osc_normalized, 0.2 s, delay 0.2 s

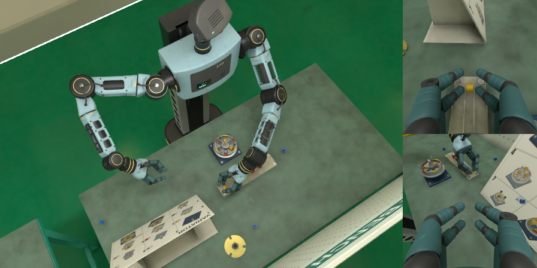R 333 -387 139, 44 62 -65, 82 -58 0, 16, tips 19 -16 132, 19 16 131, -19 17 131, -19 -16 131. L 501 -168 37, 5 -70 -71, -100 -3 -4, 20, tips 18 18 131, 19 -18 131, -19 -18 131, -19 18 131. Base. Camera 760 -418 1463, -35 19 -92, 52 85 -2

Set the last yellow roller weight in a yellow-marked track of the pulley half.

[0.000, 0.000, 0.000, 0.000, 0.000, 0.000, 0.71, 0.000, 0.000, 0.000, 0.000, 0.000, 0.000, 0.000, 0.000, 0.000, 0.000, 0.000, 0.000, 0.000, 0.000, 0.000, 0.000, 0.000, 0.000, 0.73, 0.000, -0.032, 0.000, 0.000, 0.031, 0.000, 0.000, 0.031, 0.000, 0.000, -0.031, 0.000, 0.000, 0.000, 0.000]
